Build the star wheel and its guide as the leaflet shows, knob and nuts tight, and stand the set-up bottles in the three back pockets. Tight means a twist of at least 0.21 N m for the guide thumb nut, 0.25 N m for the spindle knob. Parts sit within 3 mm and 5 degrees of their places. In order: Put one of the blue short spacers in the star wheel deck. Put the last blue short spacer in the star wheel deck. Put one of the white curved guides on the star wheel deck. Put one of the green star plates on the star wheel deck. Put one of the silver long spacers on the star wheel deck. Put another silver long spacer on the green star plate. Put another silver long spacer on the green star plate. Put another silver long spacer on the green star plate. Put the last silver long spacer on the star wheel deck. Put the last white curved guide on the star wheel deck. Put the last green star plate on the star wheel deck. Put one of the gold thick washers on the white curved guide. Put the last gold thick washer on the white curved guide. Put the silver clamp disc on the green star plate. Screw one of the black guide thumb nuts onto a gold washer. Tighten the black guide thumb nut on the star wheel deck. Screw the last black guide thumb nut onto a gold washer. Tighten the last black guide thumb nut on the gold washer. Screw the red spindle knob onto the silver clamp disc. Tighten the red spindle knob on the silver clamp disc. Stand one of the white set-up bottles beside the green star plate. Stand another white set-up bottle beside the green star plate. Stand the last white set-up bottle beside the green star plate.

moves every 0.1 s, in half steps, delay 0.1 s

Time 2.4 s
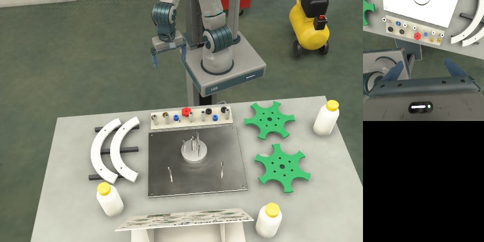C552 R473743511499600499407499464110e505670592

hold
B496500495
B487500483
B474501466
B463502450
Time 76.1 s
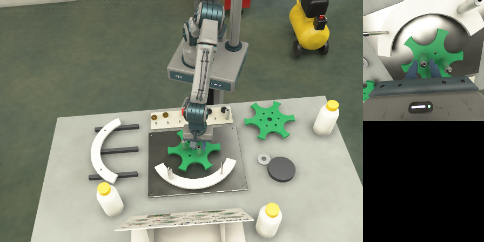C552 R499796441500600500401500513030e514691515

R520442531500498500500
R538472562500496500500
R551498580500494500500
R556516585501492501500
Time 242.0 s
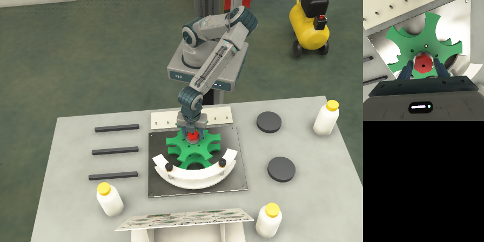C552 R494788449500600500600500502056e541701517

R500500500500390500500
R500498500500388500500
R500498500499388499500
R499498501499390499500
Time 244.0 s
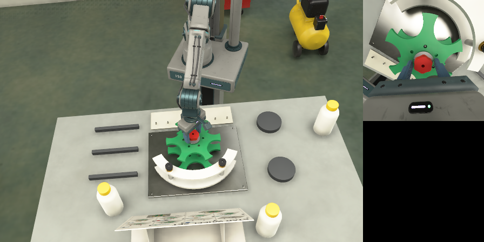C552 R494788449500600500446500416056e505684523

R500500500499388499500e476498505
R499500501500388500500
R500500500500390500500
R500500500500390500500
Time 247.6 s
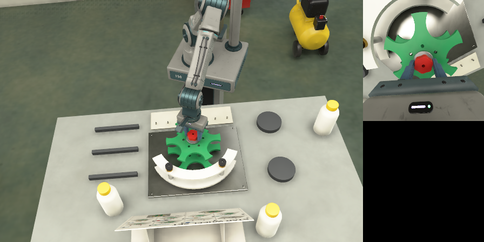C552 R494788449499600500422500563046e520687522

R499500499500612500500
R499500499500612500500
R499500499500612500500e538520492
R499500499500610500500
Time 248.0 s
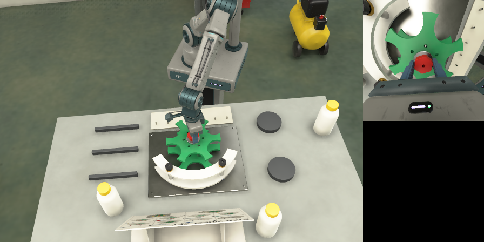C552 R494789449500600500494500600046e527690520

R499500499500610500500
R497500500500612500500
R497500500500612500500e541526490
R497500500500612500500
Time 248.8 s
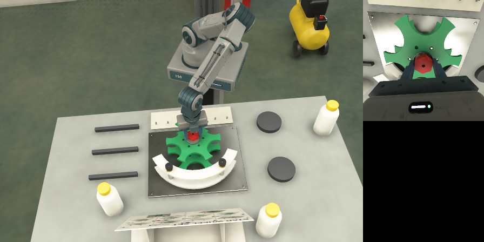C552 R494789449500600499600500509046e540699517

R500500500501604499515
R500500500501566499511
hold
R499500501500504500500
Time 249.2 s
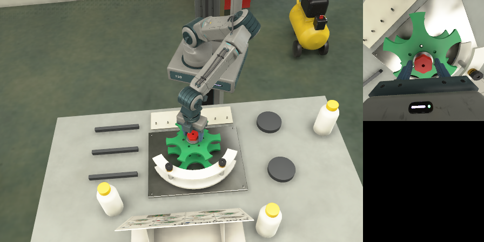C552 R494789449500600500587500451057e546706515

R499500501500492500500
R500500500500454500500
R500500500500412500500
R499498501500392500500e475470509
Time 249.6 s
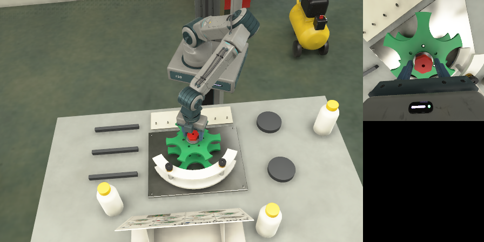C552 R494789449500600500598500482057e543703516

R499500501499390501500
R500502500499390501500
R500500500500388500500
R499498501500388500500
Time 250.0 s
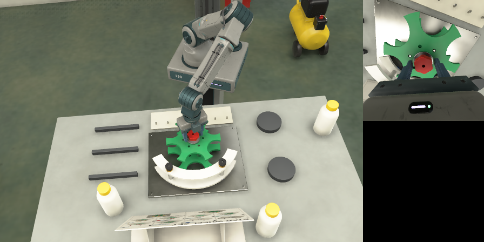C552 R494789449500600500586501551057e539698518

R500498500500390500500e466476509
R500498500500390500500
R500500500500388500500
R497500500500388500500
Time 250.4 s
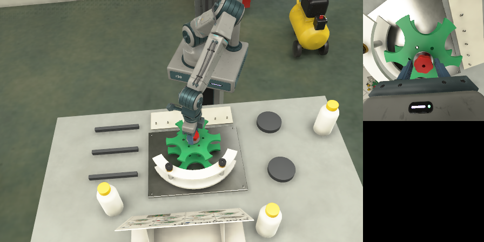C552 R494789449500600499510501599057e529691520

R499500501500390500500e468484505
R500500500500390500500
R500500500500390500500
R500498500500388500500
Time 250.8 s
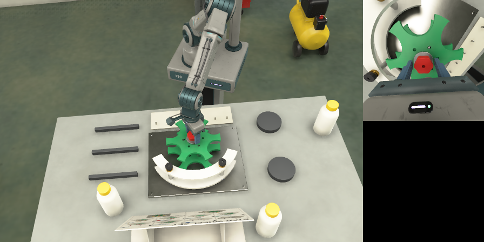C552 R493789449500600499434500575057e521688521

R500498500500388500500
R500500500500390500500
R500500500500390500500e472494503
R500500500500390500500
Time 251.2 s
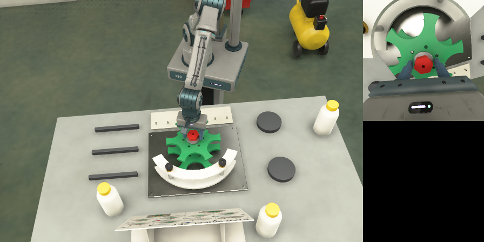C552 R493789449500600499401500513057e515686522

R500500500500390500500
R499500501500388500500
R499500501500388500500
R500500500500390500500e475496503
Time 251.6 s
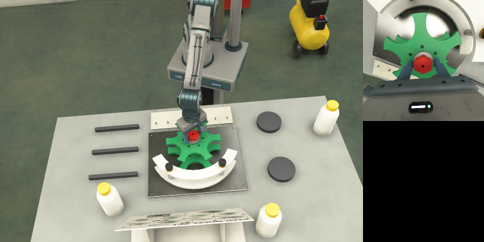C552 R493789449500600499430499428057e507684523

R500500500500390500500
R500500500500388500500
R500500500500388500500
R500498500500390500500
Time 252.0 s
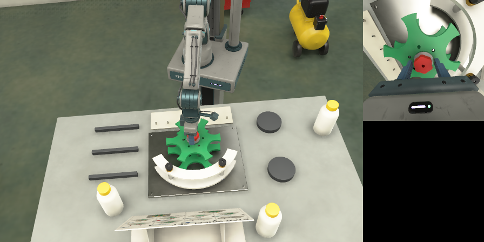C552 R493789449500600499505499400057e501684524

R500498500500390500500
R500500500500390500500e476500502
R500500500500390500500
R501500501500388500500
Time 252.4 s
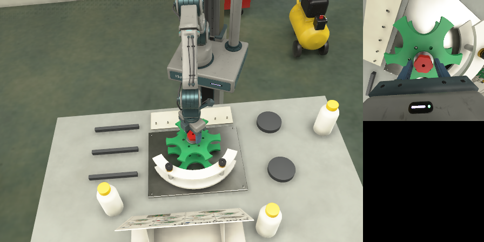C552 R494789449500600499577500436057e495684524

R499500501499396499500
R499500501500434497500
hold
hold
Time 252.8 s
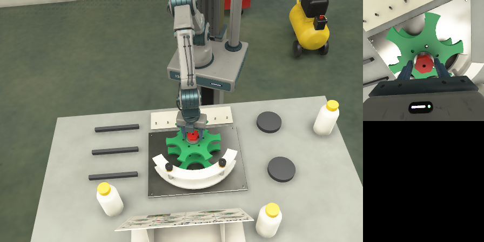C552 R493788449501600500598499481057e490684525

hold
R500500500500500500460
R500500500500500500460
R500500500500500500460
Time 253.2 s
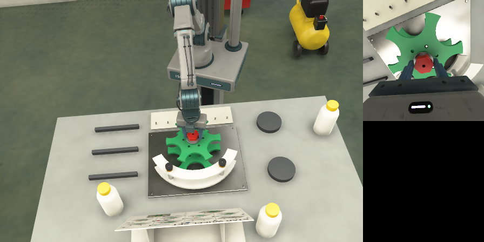C552 R494788449501600500598499481047e490684524

R500500500499500501490
R500500500499508501490
R500500500501546501490
R500500500501588501500e531498497
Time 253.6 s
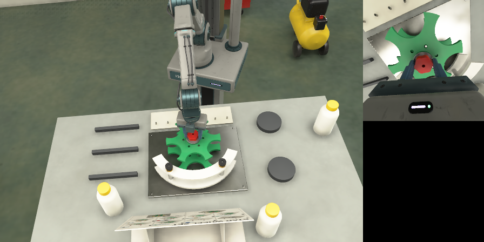C552 R494788449500600499594499467046e491684525

R500500500501608501500
R500500500501610501500
R500500500501610501500
R500500500503612500500
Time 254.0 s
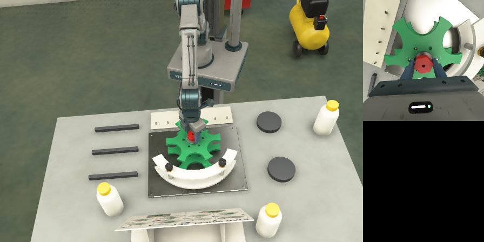C552 R494789449500600499542499409046e498683524

R500500500503612500500
R499500499503612500500e535504495
R499500499503610500500
R499500499503610500500
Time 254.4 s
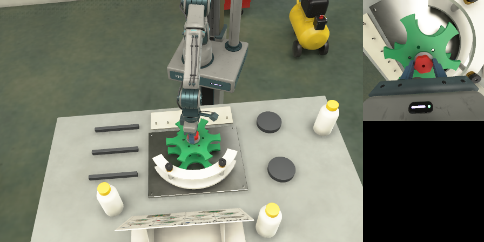C552 R494789449500600499471499404046e503683524

R499500499501612499500
R499500499501612499500
R499500499501612499500
R499500499501612499500e535510492
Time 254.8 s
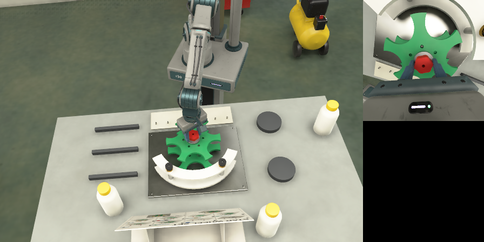C552 R494789449499600499410499456046e509684523

R499500499501610499500
R499500499501610499500
R499500499501612499500
R499500499501612499500
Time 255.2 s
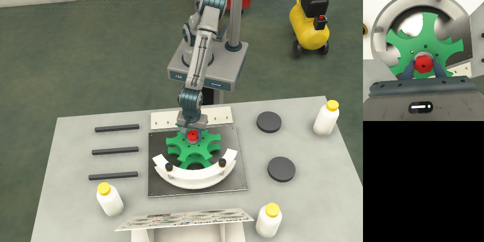C552 R494789449499600500407500536046e516686522

R499500499499612499500e535514492
R499500499499612499500
R499500499500612500500
R499500499500612500500
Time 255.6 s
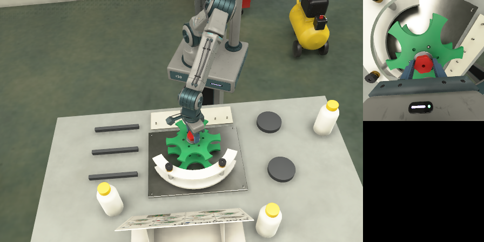C552 R494789449500600500464500593046e524689521

R499500499500610500500
R499500499500610500500e539524491
R499500499500612500500
R499500499500612500500
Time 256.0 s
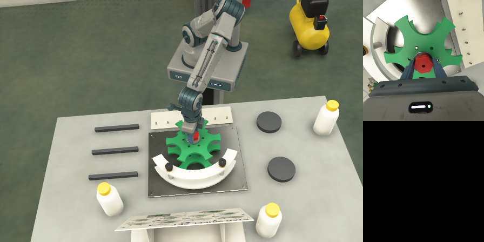C552 R494789449500600500543500590046e531693519

R499500499500612500500
R499500499500612500500e538532490
R499500499500610500500
R499500499500610500500
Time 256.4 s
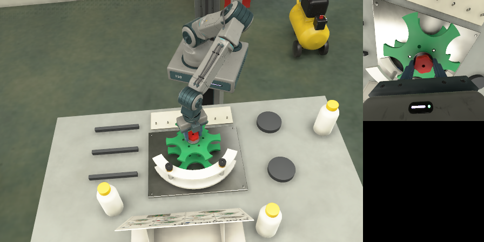C552 R494789449500600499596500529046e539698518

R499500499501612499500
R499500499501604499514
R500500500501566499510e520524491
hold
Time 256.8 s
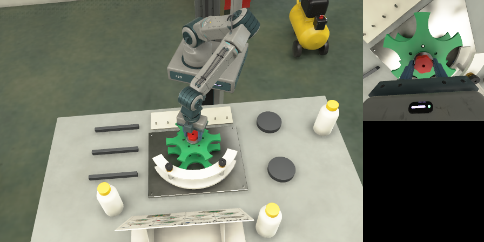C552 R494789449500600499588500452057e546706515

R499502501
R499502501500492500500
R499500501500456500500
R500500500500416500500
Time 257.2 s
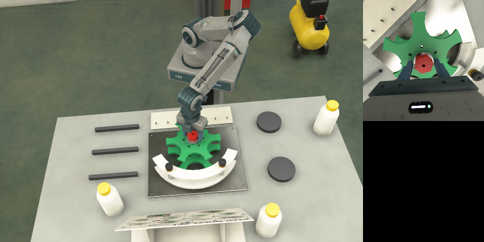C552 R494789449500600500590500456056e546706515

R500500500500398500500
R499500501500394500500
R500498500500394500500e472474509
R499498501500394500500
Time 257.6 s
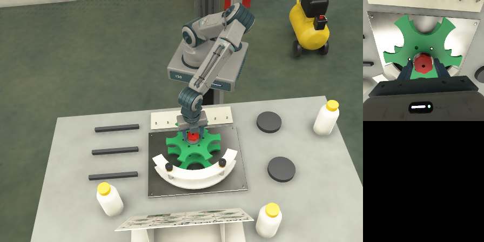C552 R494789449500600500592500538056e539699517

R500500500500392500500
R499500501499392499500
R500500500499394499500
R500500500500394500500e470480507
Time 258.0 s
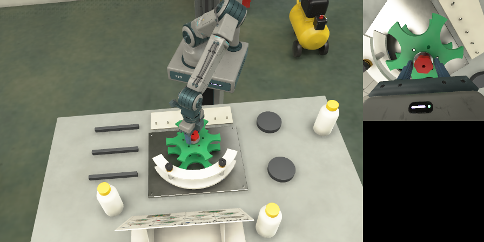C552 R494789449500600500537500593056e531693519

R500498500499394501500
R500500500500394500500
R500500500500394500500
R499500499500394500500
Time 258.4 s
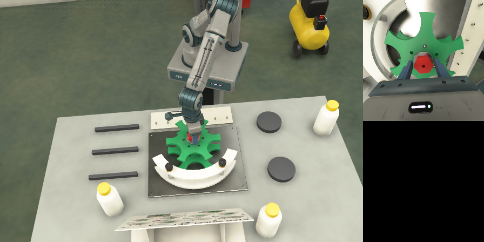C552 R494789449500600500470500595056e526690520

R500498500500394500500e470488505
R499498501500394500500
R500500500500394500500
R500500500500394500500
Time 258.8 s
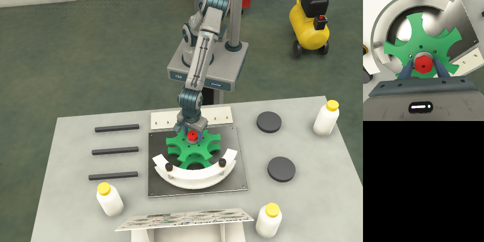C552 R494789449500600500407500537056e517686522

R500500500500394500500
R499500501500394500500e473494505
R499500501500394500500
R500500500500394500500
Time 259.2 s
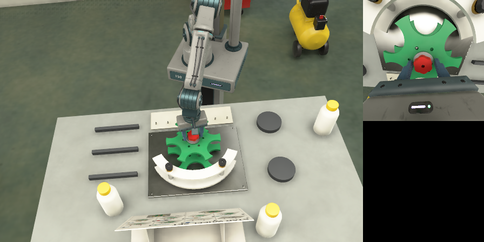C552 R493789449500600499409499460056e511685523

R500500500500394500500
R500500500500394500500
R500500500500394500500
R500500500500394500500e476496502
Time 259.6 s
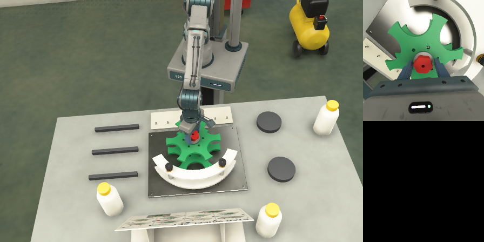C552 R493789449500600499464499407056e504684523

R500500500500392500500
R501500501500392500500
R499500501500394500500
R500498500500402500500
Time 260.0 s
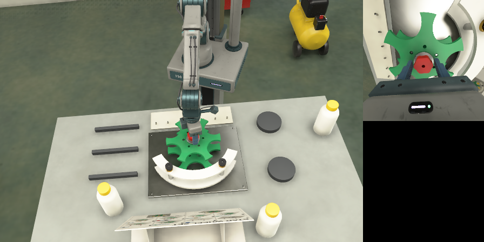C552 R493789449500600499542500409056e498683524

R500498500500438500500
R500500500
hold
R500500500501500499500
